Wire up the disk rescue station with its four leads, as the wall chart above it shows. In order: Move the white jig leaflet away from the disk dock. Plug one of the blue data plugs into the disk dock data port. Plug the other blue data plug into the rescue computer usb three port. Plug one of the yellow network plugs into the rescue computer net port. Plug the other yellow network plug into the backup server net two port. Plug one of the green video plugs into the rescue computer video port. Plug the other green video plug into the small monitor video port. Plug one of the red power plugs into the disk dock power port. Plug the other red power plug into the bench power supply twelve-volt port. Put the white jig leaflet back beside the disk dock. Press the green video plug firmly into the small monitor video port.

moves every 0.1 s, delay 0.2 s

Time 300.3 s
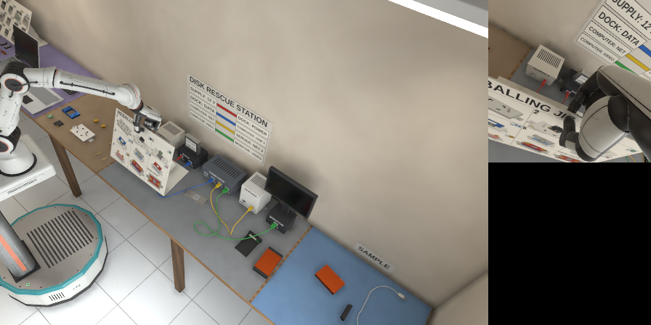C547 R409816574481597484570524567000t524555655i527573657m509564589r485561580l469560573e300724545

hold
Rt506527482i505476483
hold
hold
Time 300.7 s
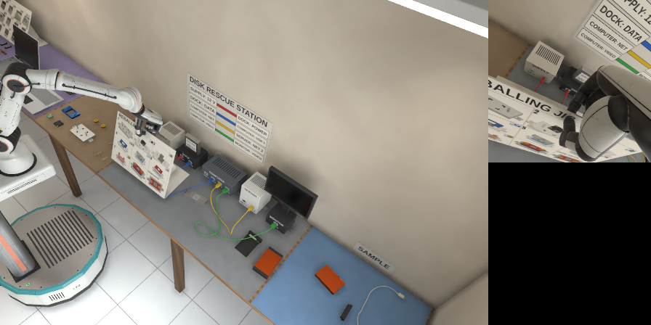C547 R409818574482597484571524567000t524555655i527573657m509564589r485561580l469560573e301724545

hold
R498498500
R497499501
hold
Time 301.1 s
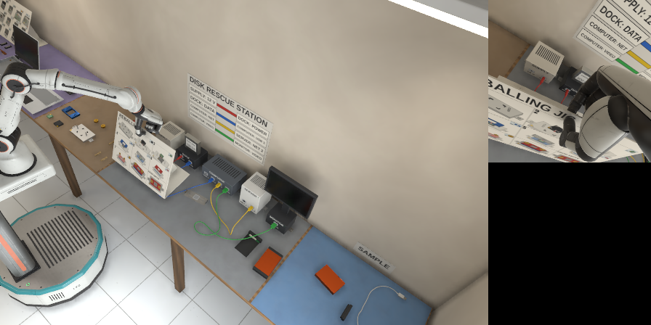C547 R409818574482597484571524567000t524555655i527573657m509564589r485561580l469560573e300724545

hold
hold
R499503501
R500509503
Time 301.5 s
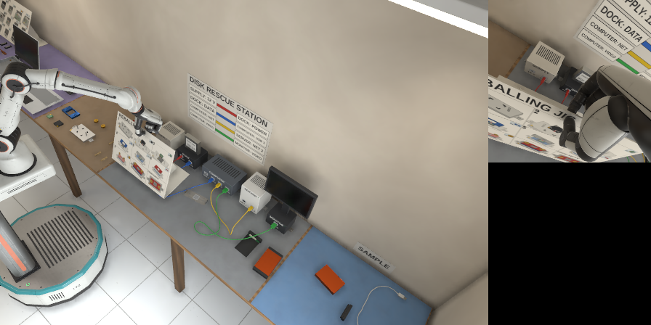C547 R408818574482597484571524567000t524555655i527573657m509564589r485561580l469560573e300724545

R502514506
R505514508
R507511510
R508506510
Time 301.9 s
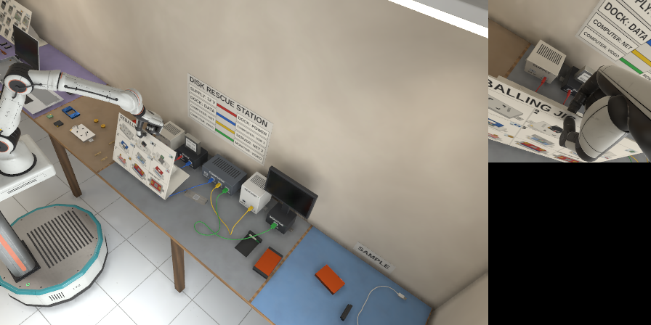C547 R410824577482597484570525567000t524555655i527573657m509564589r485561580l469560573e303725547

R508503510
R507503509
R506503509
R506503508
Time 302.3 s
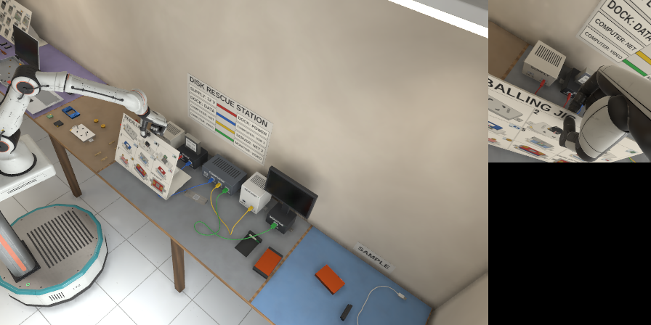C547 R414827582481597483571525566000t524555655i527573657m509564589r485561580l469560573e308728549

R505503507
R504503506
hold
hold
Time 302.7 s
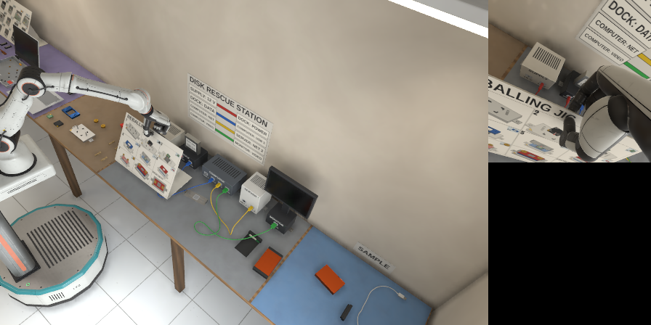C547 R416828585481597483571525566000t524555655i527573657m509564589r485561580l469560573e310731550

hold
hold
hold
hold
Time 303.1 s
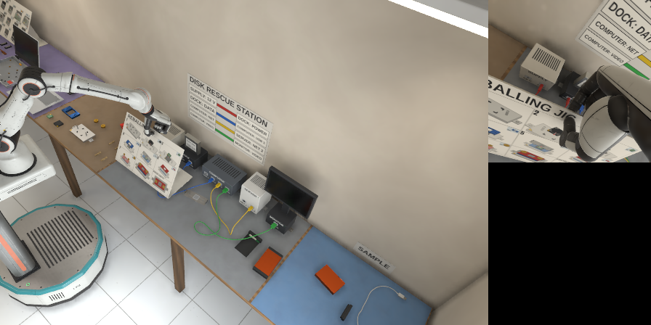C547 R417828585482597483571525566000t524555654i527573657m509564589r485561580l469560573e310731550

hold
R499498499500500500500
hold
hold
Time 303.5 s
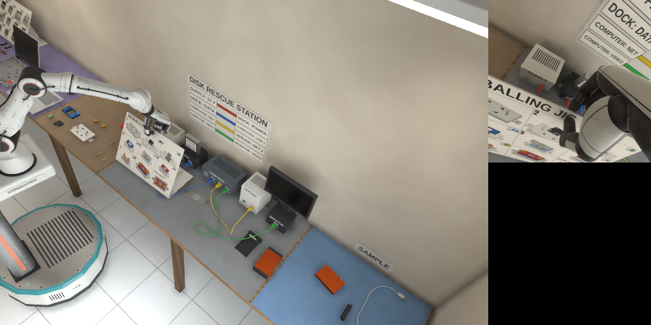C547 R417828585481597483571526566000t524555654i527573657m509564589r485561580l469560573e311731551

hold
R499498500500500500500
hold
hold
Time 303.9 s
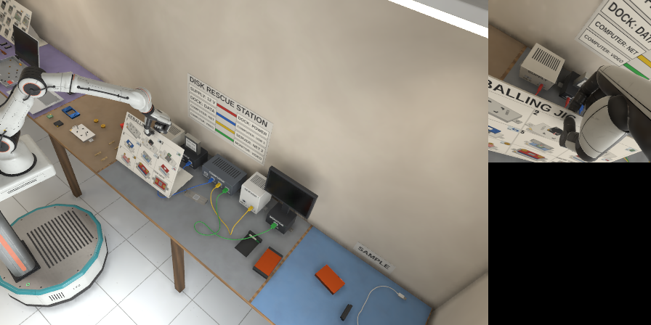C547 R417827585481597482571526566000t524555655i527573657m509564589r485561580l469560573e311731551

hold
hold
R499498500500500500500
hold
hold
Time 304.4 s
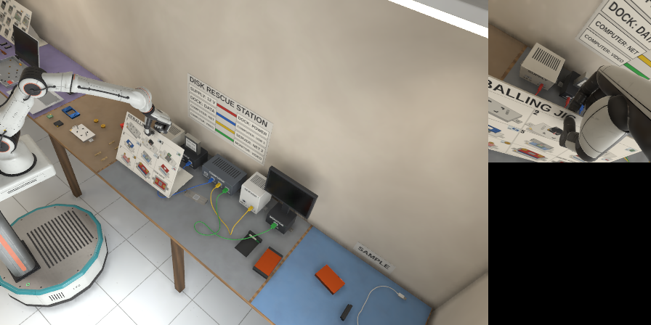C547 R417827585480596482570527566000t524555655i527573657m509564589r485561580l469560573e311731551

Rr501500500
R499500499t505520488i504482489l499500500
R498502499501500499500t501506497i501494497
R498504498502499498500t500499500i500500501
Rt500499500i500501500
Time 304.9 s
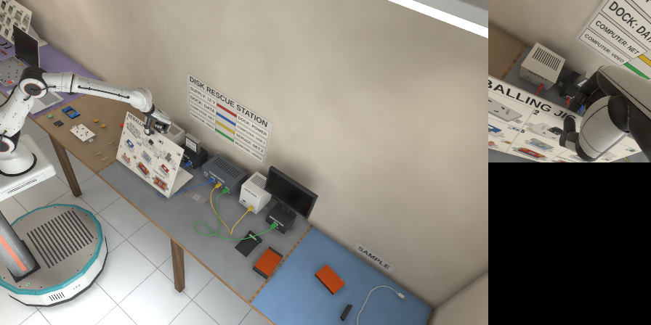C547 R417827586481596482571526566000t524554655i527573657m509564589r486561580l468560572e311731551

Rt500498500i500502500
R498501499t500497500i500502499
Rt500494500i499508500m500500503r499499502l501500502
Rt500489500i498514499m500499507l502496504
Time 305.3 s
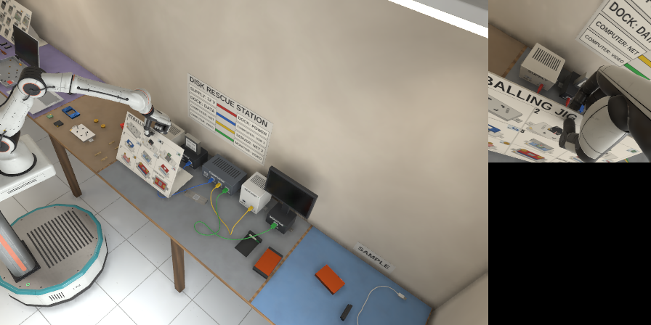C547 R417829585482597483570525567000t524552655i527575657m509564589r486561580l468560572e310731550

Rt500486501i498516499m500499508r500497509l501498504
Rt499484503i498516500m500500509r500498505l501498507
Rt500491501i499510500m500500505r500499503l501499506
Rt500498499m499500505r500500503l501499505
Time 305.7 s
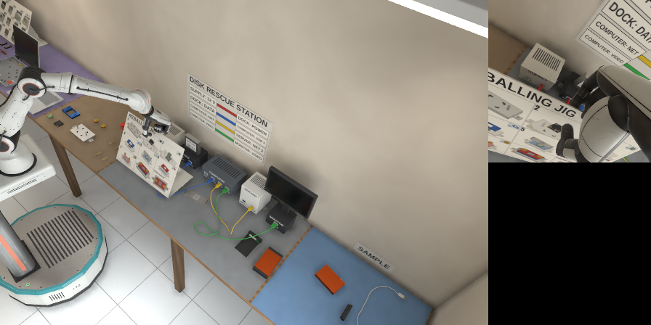C547 R417828585482597483570524567021t523536656i524594656m509563597r486558587l469557578e310730550

Rm499500506
Rm499500507r500500503l501500502
Rm500500508r500500503l501500502
Rm500500507r500500503
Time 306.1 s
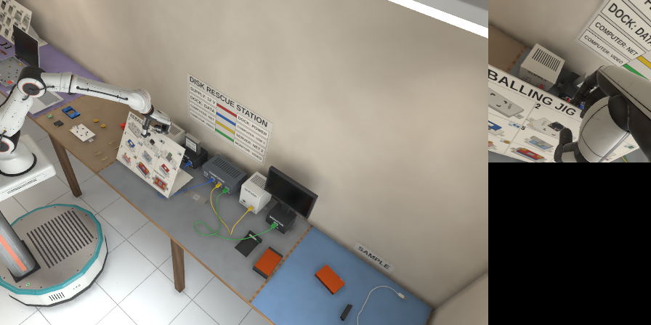C547 R417828585483597483570524567026t523534655i524599656m508562604r486558590l470556583e310730550

R498502500m500500506r500499502
R499503500
R499503501m500500502
R499503501
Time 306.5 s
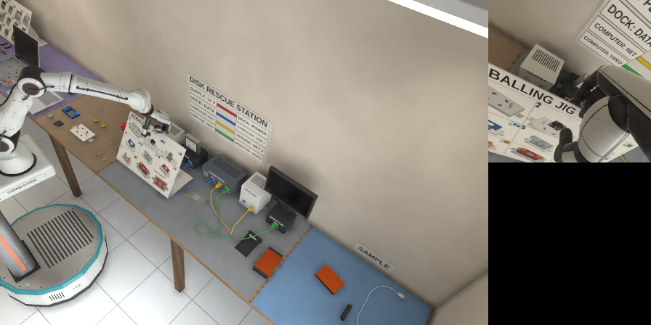C547 R417828585483597483570524567025t523534655i524599656m508562609r486557593l470556585e310730550

R500502501m501500501
R500502501m501500500
R500500502
R500494503
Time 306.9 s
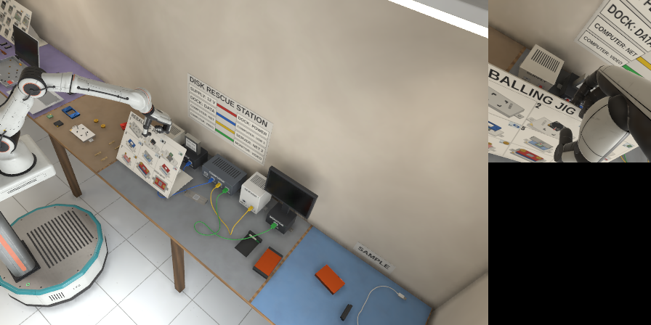C547 R418828586483597483570524567025t523534655i524599656m509561609r486557593l470556585e311731551

R502486504m499500499
R504475505m499501497
R504468506501500500500
R500469504503501502500
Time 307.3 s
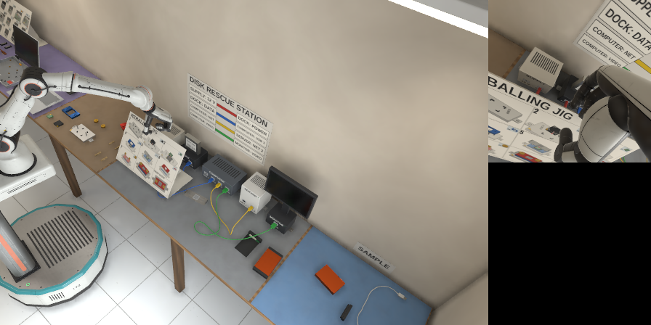C547 R419822588482597483570524567025t523534655i524599656m509562607r486557593l470556585e311731551

R494474500504503505500
R488481494507505509500
R484485490510506511500
R482489488512506512500
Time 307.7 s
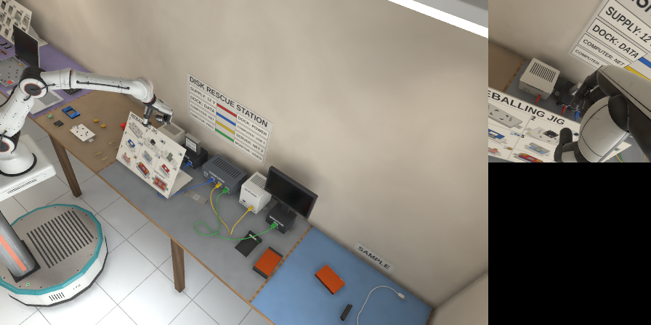C547 R417811589475596490571525565026t523534655i524599656m509562606r486557593l470556585e311731550

R482490488512506512500
R482492488511506512500
R481492488512506513500
R481492488512506513500
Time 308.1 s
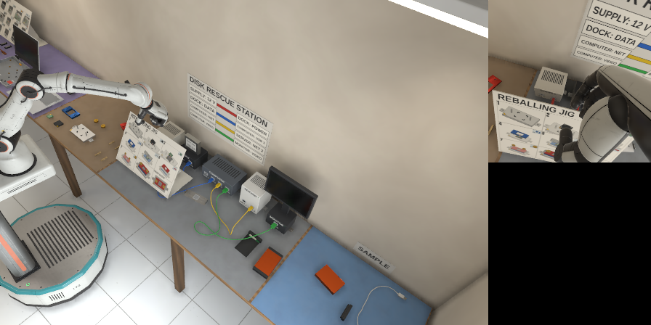C547 R409806585459591509573526563026t523534655i524599656m509562606r486557593l470556585e311730545

R481492488511506512500
R480492488511506513500
R481491488511506513500
R481492488511506512500
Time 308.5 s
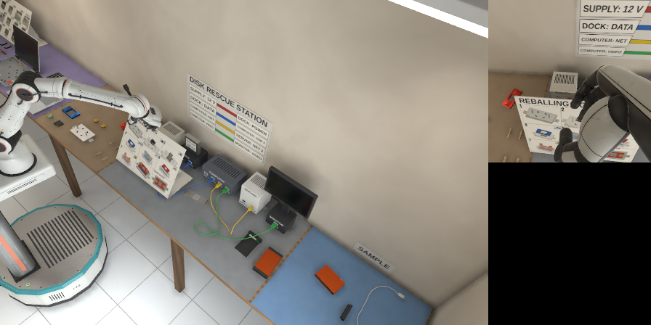C547 R400802581445579529574529561026t523534655i524599656m509562606r486557593l470556585e310730539

R481492489511506512500
R482493490510506511500
R485495491509505510500
R488496494507503508500
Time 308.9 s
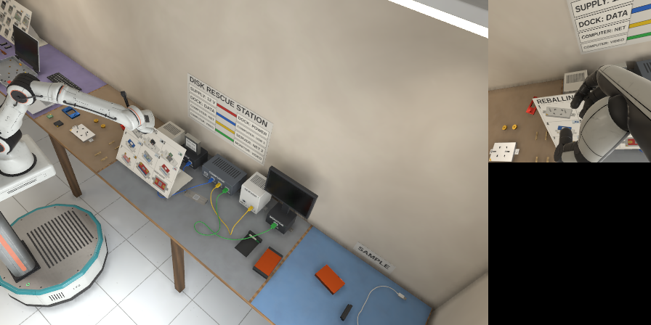C547 R392798577437563546575532558026t523534655i524599656m509562606r486557593l470556585e308728535

R492497496505502505500
R495498498
R497499499
hold
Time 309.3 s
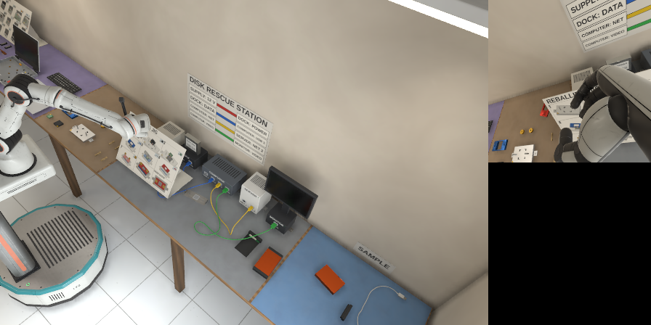C547 R389796575435554553574534558026t523534655i524599656m509562606r486557593l470556585e307728533

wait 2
B500497500
B501491500
B502484500
B503478500
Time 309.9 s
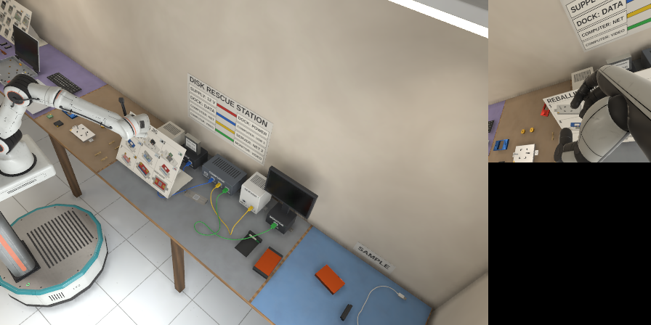C547 R389796575434554553574534558026t523534655i524599656m509562606r486557593l470556585e309728532

B504473500
B504467500
B504461500
B505457500
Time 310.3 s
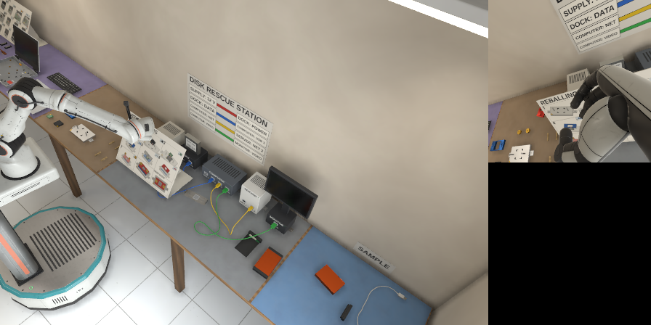C547 R396797569434554553574534558026t523534655i524599656m509562606r486557593l470556585e315728527

B506453500
B507449500
B507444500
B507439500
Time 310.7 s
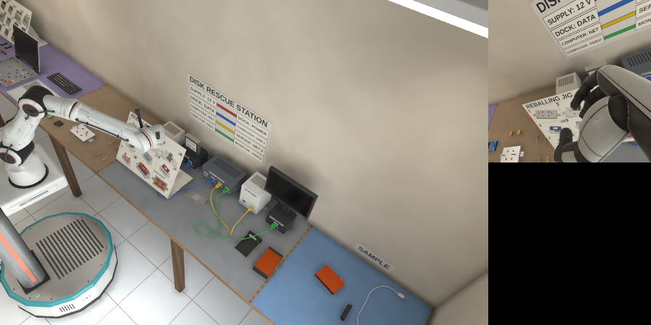C547 R413796556434554553574534558026t523534655i524599656m508562606r486557593l470556585e334728512

B508436500
B508434500
B508431501
B509429501
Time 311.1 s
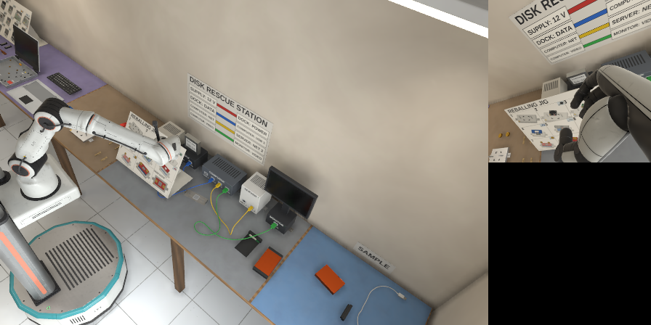C547 R434797538434554553574534558026t523534655i524599656m509562606r486557593l470556585e356728494

B509429500
B509428500
B509427500
B509427500
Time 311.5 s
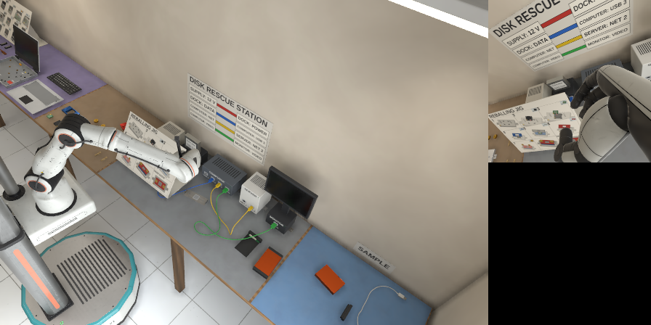C547 R455797522434554553574534558026t523534655i524599656m509562606r486557593l470556585e374728479

B509429500
B509429500
B508433500
B508434500
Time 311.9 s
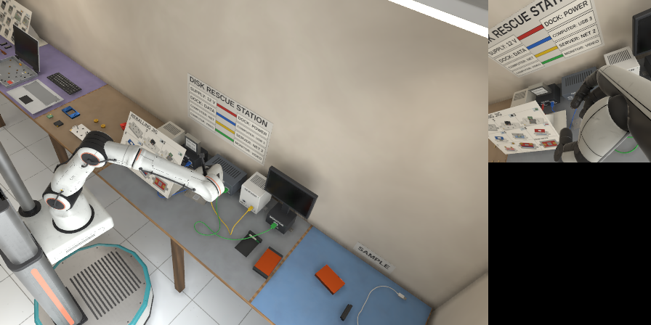C547 R483797499434554553574534558026t523534655i524599656m509562606r486557593l470556585e405728454

B507438500
B507439500
B507445500
B507449500
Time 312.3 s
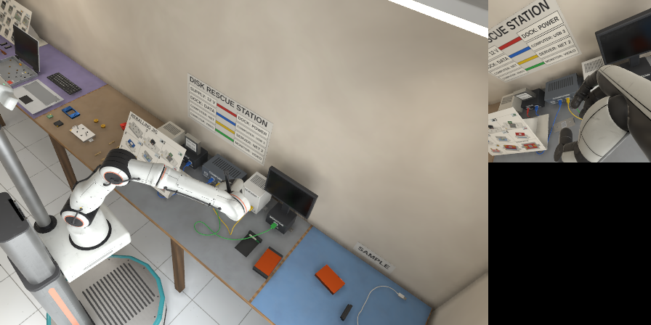C547 R505797481434554552574534558026t523534655i524599656m509562606r486557593l470556585e427728436

B506453500
B505457500
B504463500
B504468500
